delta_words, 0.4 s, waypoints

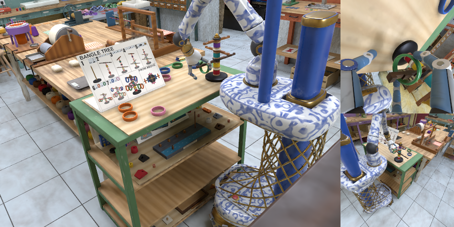R 130 612 1484, 44 82 37, 64 -58 51, 87, tips 0 -58 147, 43 23 147, -43 23 146. Base. Camera 1560, -4 51 86, 100 7 0

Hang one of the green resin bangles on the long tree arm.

R right 6 away 5 tipaway 0 close 15i492498500m508498499 B500500500
